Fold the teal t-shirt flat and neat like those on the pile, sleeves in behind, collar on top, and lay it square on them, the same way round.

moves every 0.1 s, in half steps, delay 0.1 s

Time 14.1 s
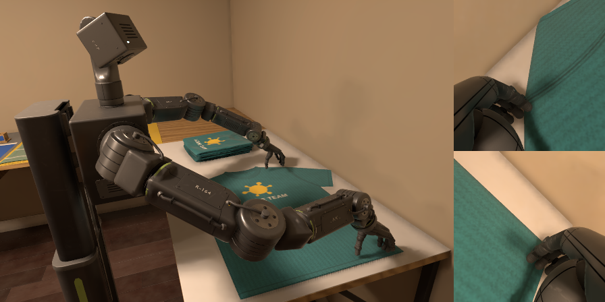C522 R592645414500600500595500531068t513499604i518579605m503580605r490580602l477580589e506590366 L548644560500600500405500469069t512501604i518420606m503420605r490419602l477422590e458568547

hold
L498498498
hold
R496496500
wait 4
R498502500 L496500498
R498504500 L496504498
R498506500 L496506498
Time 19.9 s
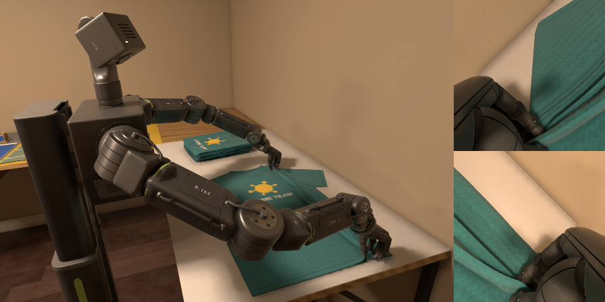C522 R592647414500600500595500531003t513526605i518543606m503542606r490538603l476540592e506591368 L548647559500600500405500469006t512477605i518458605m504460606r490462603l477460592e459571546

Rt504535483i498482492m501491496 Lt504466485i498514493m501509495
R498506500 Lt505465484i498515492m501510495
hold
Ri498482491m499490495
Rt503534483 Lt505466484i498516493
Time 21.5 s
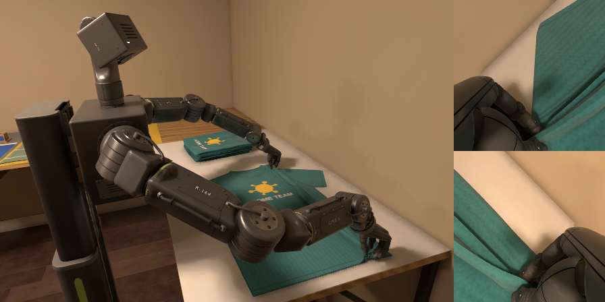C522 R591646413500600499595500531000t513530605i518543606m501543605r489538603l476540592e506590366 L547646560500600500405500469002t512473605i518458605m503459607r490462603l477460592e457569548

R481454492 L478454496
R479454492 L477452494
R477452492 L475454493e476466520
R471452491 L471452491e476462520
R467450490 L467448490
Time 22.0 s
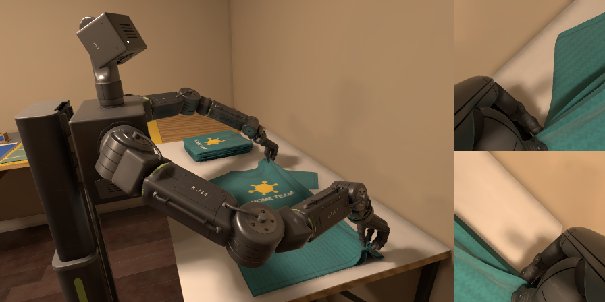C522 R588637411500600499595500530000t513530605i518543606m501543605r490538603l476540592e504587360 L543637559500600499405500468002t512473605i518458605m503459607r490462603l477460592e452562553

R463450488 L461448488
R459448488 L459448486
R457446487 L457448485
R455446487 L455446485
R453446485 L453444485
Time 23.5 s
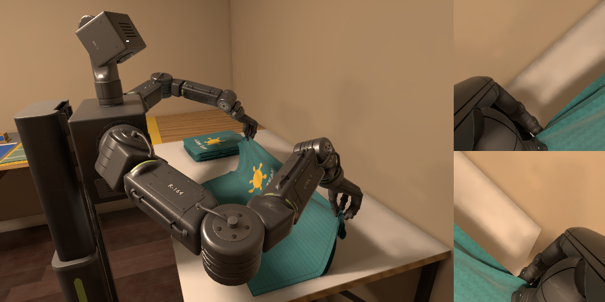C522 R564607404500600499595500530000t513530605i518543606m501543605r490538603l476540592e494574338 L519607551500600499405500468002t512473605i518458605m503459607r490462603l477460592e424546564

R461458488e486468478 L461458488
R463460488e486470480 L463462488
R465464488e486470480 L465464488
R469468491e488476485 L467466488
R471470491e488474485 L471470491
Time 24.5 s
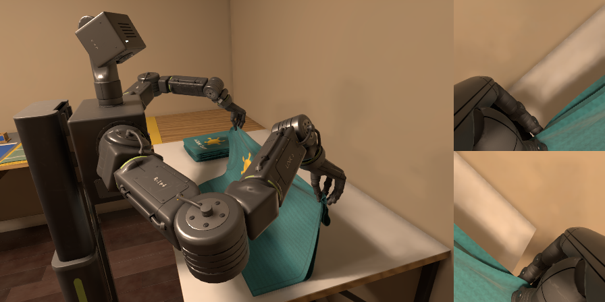C522 R551593400500600499595500530000t513530605i518543606m501543605r490538603l476540592e488565330 L507593547500600499405500468002t512473605i518458605m503459607r490462603l477460592e413546566

hold
hold
hold
hold
hold
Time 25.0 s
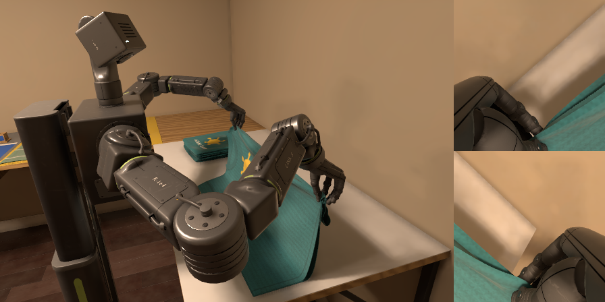C522 R551593400500600499595500530000t513530605i518543606m501543605r490538603l476540592e488565330 L506593547500600499405500468002t512473605i518458605m503459607r490462603l477460592e412546566

hold
hold
hold
hold
hold
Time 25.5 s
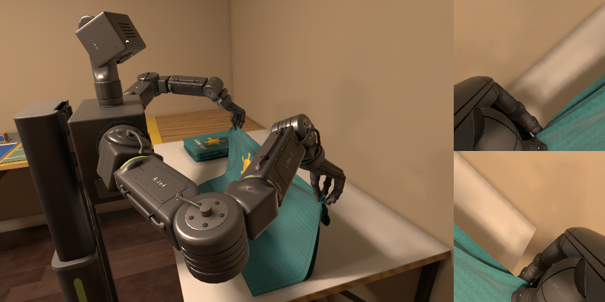C522 R551593400500600499595500530000t513530605i518543606m501543605r490538603l476540592e488565330 L506593547500600499405500468002t512473605i518458605m503459607r490462603l477460592e412546566

hold
hold
hold
hold
hold
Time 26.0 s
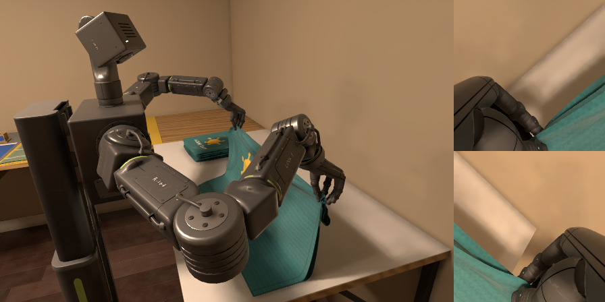C522 R551593400500600499595500530000t513530605i518543606m501543605r490538603l476540592e488565330 L506593547500600499405500468002t512473605i518458605m503459607r490462603l477460592e412546566

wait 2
R502504500 L500506500
R504510498 L502512502
R508518499 L506520505502502500500
R508522499500498500500 L506522505
R510526499 L508524505
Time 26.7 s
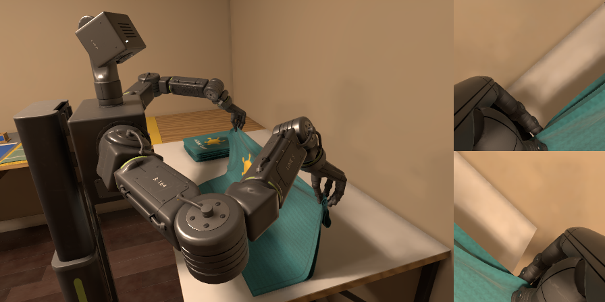C522 R552595400500600499595500530000t513530605i518543606m501543605r489538603l476540592e488565331 L507595547500600500405500469002t512473605i518458605m503459607r490462603l477460592e413546566

R510528499 L510526505
R512528501 L512528505
R514528503 L512530505
R518528504 L514530505
R517530506 L515530508
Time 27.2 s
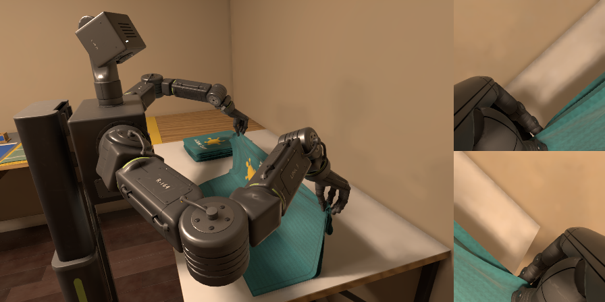C522 R554600400500600499595501531000t513530605i518543606m501543605r490538603l476540592e489567331 L509600548500600500405500469002t512473605i518458605m503459607r490462603l477460592e416547566

R519530506 L519530508
R521532506 L521532506
R523532506 L523532508e535498494
R525534507 L525534509
R527534509 L527532509
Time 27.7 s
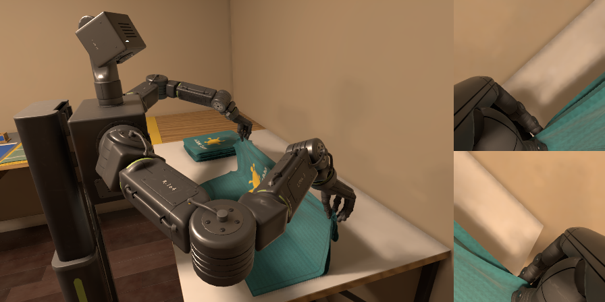C522 R559607402499600499595501531000t513530605i518543606m501543605r490538603l476540592e491570334 L514607550500600500405500469002t512473605i518458605m503459607r490462603l477460592e420548565

R529534509 L529532509
R531534509 L531534509
R533534510 L533534512
R533534510 L533536512
R533536512 L533536512
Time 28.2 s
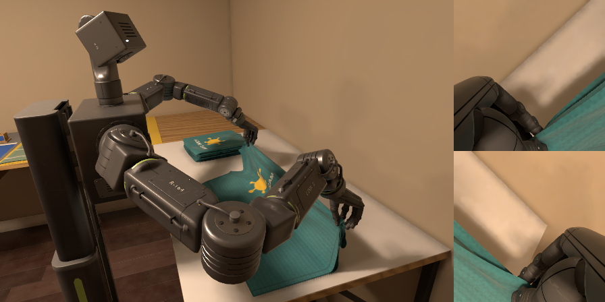C522 R566614404499600499595501531000t513530605i518543606m501543605r490538603l476540592e495573338 L521614552500600500405500469002t512473605i518458605m503459607r490462603l477460592e427549564

R533536512 L533536512
R533536510 L533536512
R533536510 L533534512
R533536510 L533536512
R531536511e521512532 L533536510500500500500
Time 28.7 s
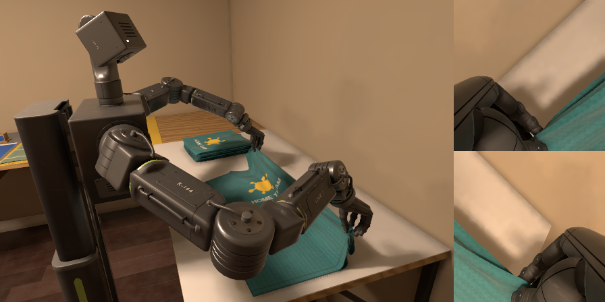C522 R572621406499600499595501531000t513530605i518543606m501543605r490538603l476540592e498577344 L527621554499600500405499469002t512473605i518458605m503459607r490462603l477460592e435552561

R531536511500500500500 L533536510
R531536509 L531536509500500502500e544516479
R531536509500500502500 L531534511e547516477
R531536509 L531536511
R531534509 L531534511
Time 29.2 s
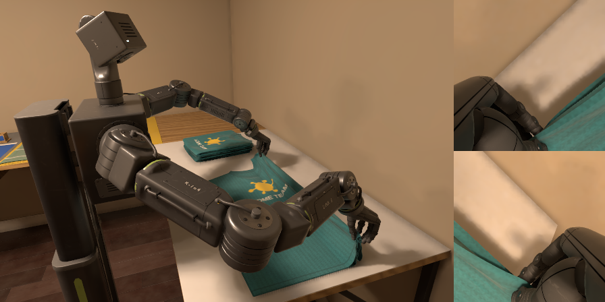C522 R580630409498600499595502531000t513530605i518543606m501543605r490538603l476540592e502580350 L535630557498600500405498469002t512473605i518458605m503459607r490462603l477460592e443555558

R531532511500500500500 L531532511500500500500
R531530509 L529530509
R529528509 L529530509500500502500
R529528509500500500500 L529528509
R527526509 L527526509
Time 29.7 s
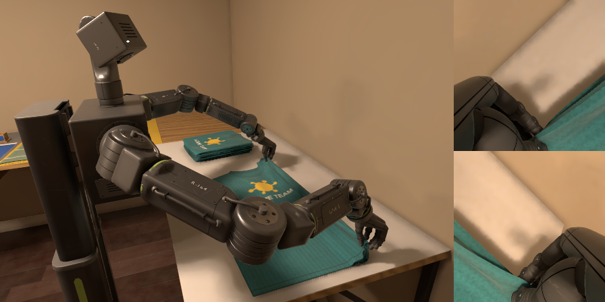C522 R586637411498600499595502531000t513530605i518543606m501543605r490538603l476540592e505583357 L542637559497600499405497470002t512473605i518458605m503459607r490462603l477460592e451560553

R527524509500500502500 L527524509
R527520509 L527522509500500500500
R527518509 L525520509
R525518509498500500500 L525518509500500502500
R523516506 L523516506
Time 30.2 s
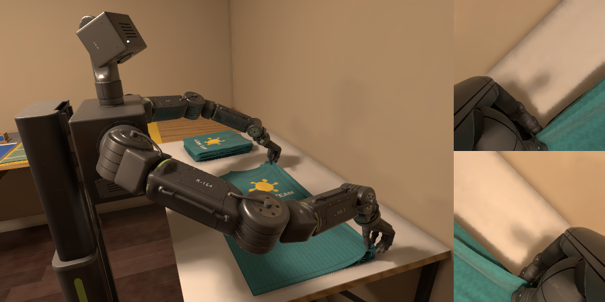C522 R593642413496600499595504531000t513530605i518543606m501543605r490538603l476540592e508585366 L548642561497600499405496470002t512473605i518458605m503459607r490462603l477460592e457567548

R523514506498500502500 L523514506
R521512506 L521512506
R519512508 L519510506500500500500
R515510506 L515510506500500502500
R510506503 L508506503
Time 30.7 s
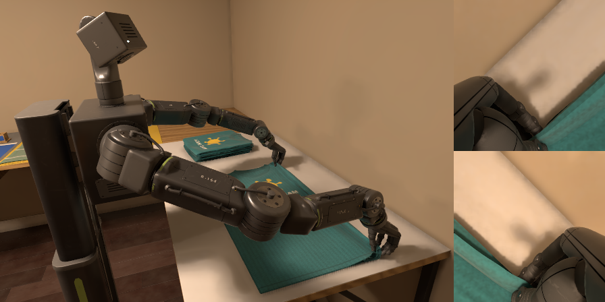C522 R597645414495600498595505532000t513530605i518543606m501542605r490538603l476540592e510585375 L552644563496600499405495470002t512473605i518458605m503459607r490462603l477460592e463573540

R504502500
L496500498
hold
hold
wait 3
L492496497
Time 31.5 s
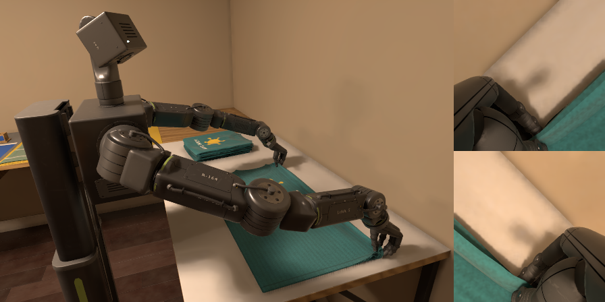C522 R599646415495600498595505532000t513530605i518543606m501543605r490538603l476540592e511585379 L554646563495600499405495470002t512473605i518458605m503459607r490462603l477460592e466576536

hold
hold
hold
hold
R496498500t503530486i498485493m503493496r499503500l499502501 L496498498t504470487i498514494m501509495r499497500l499497501
Rt501510496i500502500m501506500r499514502l497513502 Lt502488496i500497500m500492500r498486502l496488503
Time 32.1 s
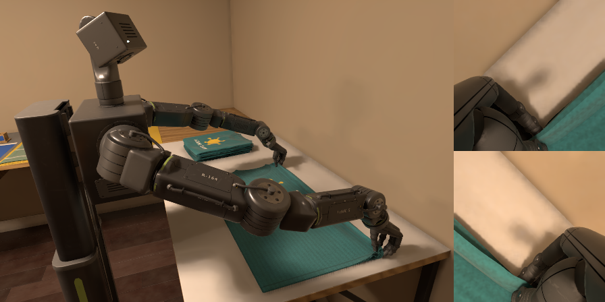C522 R599646415495600498595505532000t513530605i518543606m501543605r490538603l476540592e511585379 L554646563495600499405495470002t512473605i518458605m503459607r490462603l477460592e466576537

R496498502500502500500t499484500i500521501m501525501r497528501l499528501 L496498496t500512500i500477501m499475501r498475501l497474502
Rt499475500i500526500m500528500r500530499l501528499 Lt500522500i499473500m499473498r499469500l501470499
Rt499472500i499524498m501522499r501520498 Lt499526500i498473498m500478498r501479499
Rt500485499i499513498r502510498l501510498 L496496496t500515499i499487498r502490498
R496496502t500496499i499505499m500503499l501505499 Lt500504499i499496499m500496499r502496499l501496499
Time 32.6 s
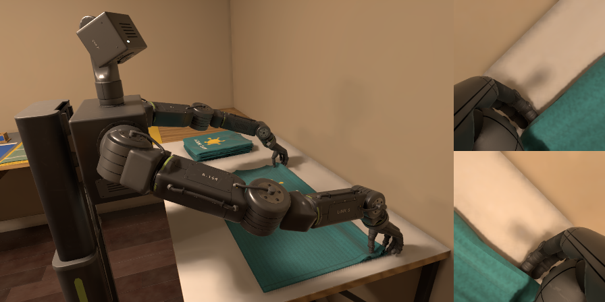C522 R599646415495600498595505531045t513511605i518568606m503570606r488569603l475569593e511585379 L554646563495600499405495470045t513489605i518432606m503431606r488431604l476430593e466576536

Ri500501500 L496496496r501498499
R496498502m500499500
R496498502l501500500 L496498496
hold
R496498502 L496498496
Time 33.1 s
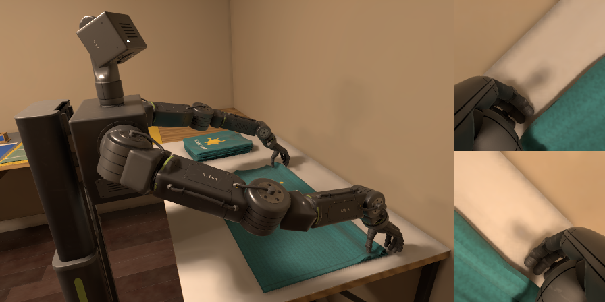C522 R599646415495600498595505531053t513506604i518572605m503572605r489573602l477574592e511585380 L554646563495600499405495470053t513494604i517428605m503428605r489427602l476426592e466576536

L496496496
hold
R496498502
L496496496
hold
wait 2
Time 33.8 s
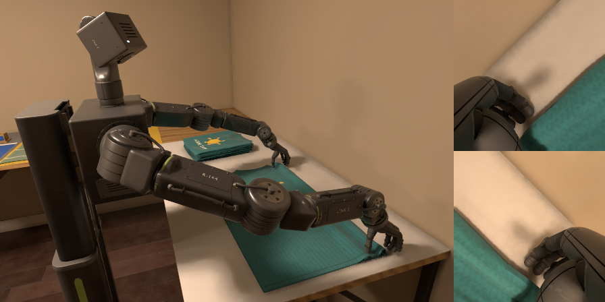C522 R599646416495600498595505531053t513506604i518572605m503572605r489573602l477574592e511585380 L555645562495600499405495470053t513494604i517428605m503428605r489427602l476426592e467576536

hold
hold
hold
R494496501
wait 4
R496494498 L494494497500498498500
R496480498 L494480499
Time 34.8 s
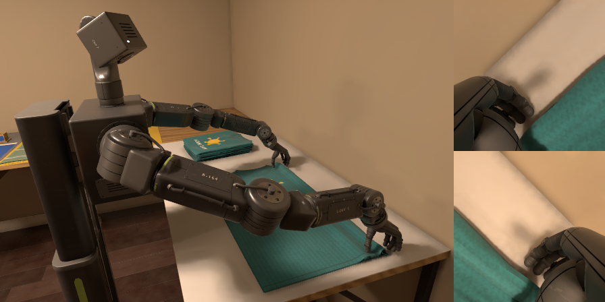C522 R599645416495600498595505531053t513506604i518572605m503572605r489573602l477574592e511585380 L555645562495600499405495470053t513494604i517428605m503428605r489427602l476426592e467576536

R496462496502500496500 L492462501500498496500
R496446496503500494500 L490446501501500494500
R495438493503500492500 L488438501501500492500e476448540
R491440493 L484438498501500492500
R485444494502500496500 L476444496
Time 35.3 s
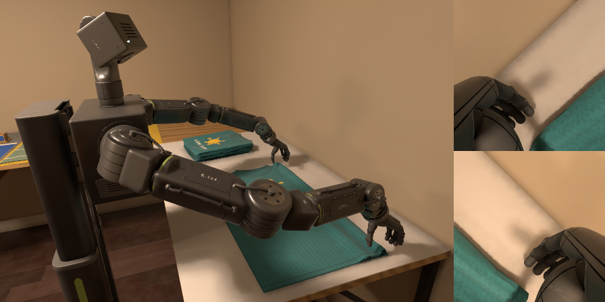C522 R599640415497600499595503531053t513506604i518572605m503572605r489573602l477574592e511583375 L554640562497600499405497469053t513494604i517428605m503428605r489427602l476426592e463570542

R465450490e490482447 L459450490500500496500
R443452484e480482425 L440454482
R416458475 L416458475
R398464471500500500500 L399462467
R391474468 L391474464
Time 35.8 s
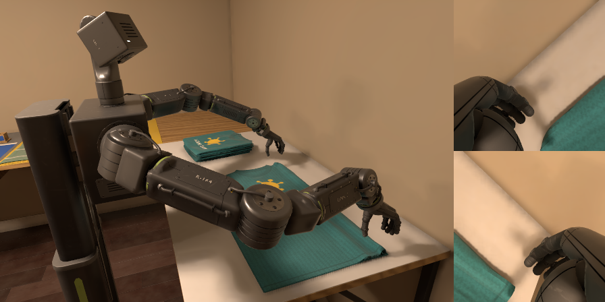C522 R592629413500600500595500531053t513506604i518572605m503572605r489573602l477574592e508580361 L546629561501600500405501469053t513494604i517428605m503428605r489427602l476426592e453557552

R391482468 L391484464
R394492471 L397494467
R398498471 L401498467
R402500472 L403500468
R404500472 L405502470
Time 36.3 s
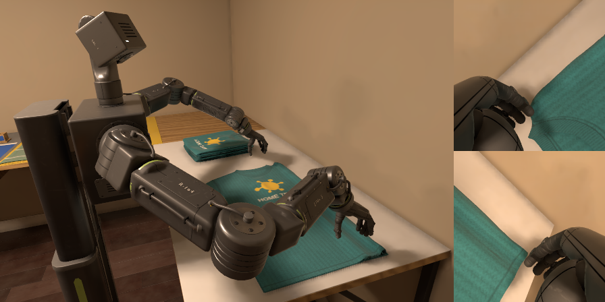C522 R571625407501600500595500530053t513506604i518572605m503572605r489573602l477574592e497578343 L525625554501600500405501469053t513494604i517428605m503428605r489427602l476426592e434553562

R406502474 L407502470
R408502474 L410502472
R412502475 L414502473
R418502475 L418502475
R424504478 L424504476
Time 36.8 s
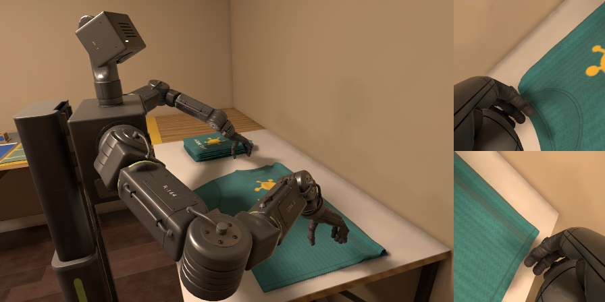C522 R552625401500600500595500530053t513506604i518572605m503572605r489573602l477574592e487574331 L507626548501600500405501469053t513494604i517428605m503428605r489427602l476426592e418555566

R430504481 L432504477
R437504483 L440504480
R447502484 L448504482
R463502490 L463502488
hold
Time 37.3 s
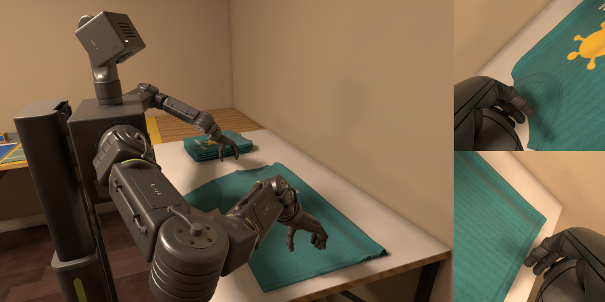C522 R539626397500600500595500530053t513506604i518572605m503572605r489573602l477574592e479569325 L494626543501600500405501469053t513494604i517428605m503428605r489427602l476426592e406558567

hold
hold
hold
hold
hold
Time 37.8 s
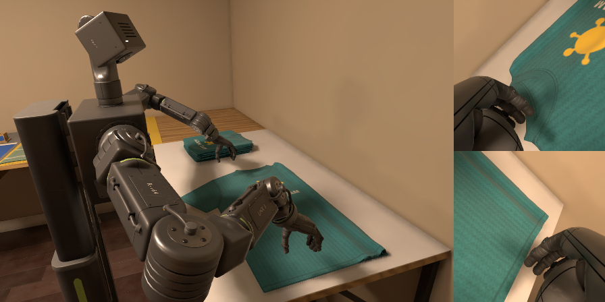C522 R536626397500600500595500531053t513506604i518572605m503572605r489573602l477574592e478569324 L491627542501600500405500469053t513494604i517428605m503428605r489427602l476426592e404558567

hold
R500500498 L500500500
hold
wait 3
R496510500 L496510500
R496522500 L494522499
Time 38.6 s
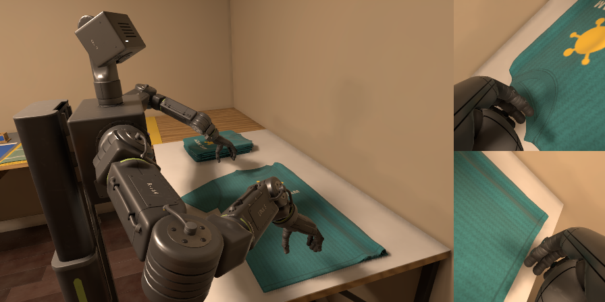C522 R537626397499600500595500531053t513506604i518572605m503572605r489573602l477574592e478569324 L492627543501600500405500469053t513494604i517428605m503428605r489427602l476426592e404558567

R494536499 L492536499
R494546499 L490546497
R492554499 L490552497
R490558499 L488556495
R490556499e505516507 L488556495502500502500
